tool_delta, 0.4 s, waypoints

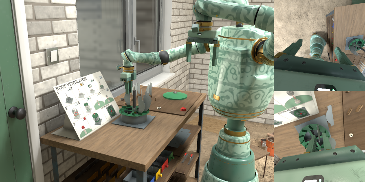R -50 456 1560, 0 100 1, 49 -1 87, 22. L 259 188 1080, 0 100 0, -69 0 72, 110. Base. Camera 621, 0 28 96, 100 0 0

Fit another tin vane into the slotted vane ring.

R500499480500500500500 L500500500
